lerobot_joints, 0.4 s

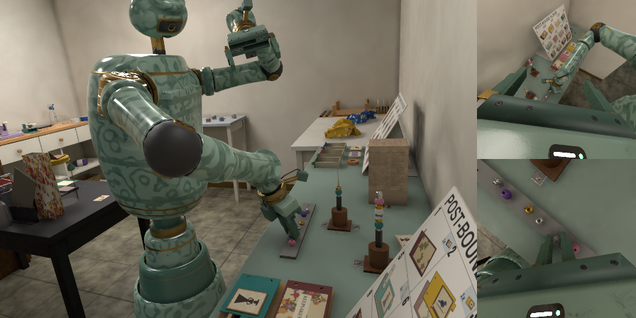R joints 79 51 -107 117 -146 59 24, 434 -173 808, 27 25 -93, 64 -77 -2, 16. L joints 99 23 -54 126 -123 85 -1, 364 -66 1251, 26 -79 -56, -96 -22 -15, 110. Torso joints 318. Base. Camera 483 -941 1232, -21 94 -27, 98 18 -11
{"right_j1.pos": 79.3, "right_j2.pos": 51.1, "right_j3.pos": -106.8, "right_j4.pos": 116.7, "right_j5.pos": -145.7, "right_j6.pos": 59.1, "right_j7.pos": 24.0, "right_grip.pos": 15, "left_j1.pos": 98.9, "left_j2.pos": 22.8, "left_j3.pos": -53.8, "left_j4.pos": 125.6, "left_j5.pos": -123.0, "left_j6.pos": 85.1, "left_j7.pos": -0.5, "left_grip.pos": 100, "t1.pos": 317.7, "forward.pos": 0.0, "left.pos": 0.0, "turn_left.pos": 0.0}

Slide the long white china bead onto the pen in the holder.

{"right_j1.pos": 80.4, "right_j2.pos": 51.7, "right_j3.pos": -106.4, "right_j4.pos": 118.2, "right_j5.pos": -145.0, "right_j6.pos": 60.5, "right_j7.pos": 23.6, "right_grip.pos": 11, "left_j1.pos": 98.9, "left_j2.pos": 22.8, "left_j3.pos": -53.8, "left_j4.pos": 125.7, "left_j5.pos": -123.0, "left_j6.pos": 85.1, "left_j7.pos": -0.5, "left_grip.pos": 100, "t1.pos": 317.7, "forward.pos": 0.0, "left.pos": 0.0, "turn_left.pos": 0.0}
